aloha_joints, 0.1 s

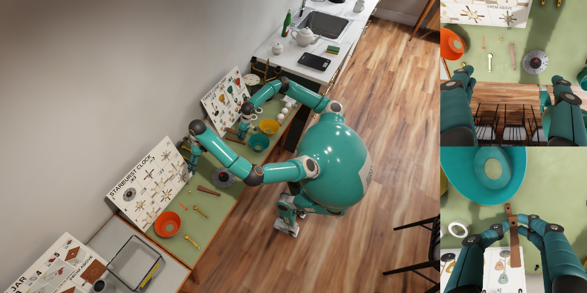R joints 135 29 -81 81 104 -89 -9, 489 90 99, 2 0 -100, 0 100 0, 9, tips 0 -14 145, 12 13 146, -12 12 147. L joints 157 89 -104 63 -73 114 -84, 518 480 291, 0 0 -100, 0 -100 0, 126, tips 0 75 145, 12 -74 147, -12 -74 147. Torso joints 324. Base. Camera 70 1000 1298, 33 -51 -80, -84 -54 0
[2.747, 1.546, -1.816, 1.103, -1.279, 1.982, -1.466, 1.00, 0.000, 0.075, 0.145, 0.012, -0.074, 0.147, -0.012, -0.074, 0.147, 2.354, 0.508, -1.418, 1.421, 1.815, -1.546, -0.150, 0.07, 0.000, -0.014, 0.145, 0.012, 0.013, 0.146, -0.012, 0.012, 0.147, 0.324, 0.000, 0.000, 0.000]

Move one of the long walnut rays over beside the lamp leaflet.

[2.747, 1.546, -1.816, 1.104, -1.278, 1.982, -1.466, 1.00, 0.000, 0.075, 0.145, 0.012, -0.074, 0.147, -0.012, -0.074, 0.147, 2.337, 0.308, -1.426, 1.132, 1.770, -1.536, -0.247, 0.00, 0.000, -0.004, 0.141, 0.012, 0.006, 0.144, -0.012, 0.004, 0.144, 0.324, 0.000, 0.000, 0.000]
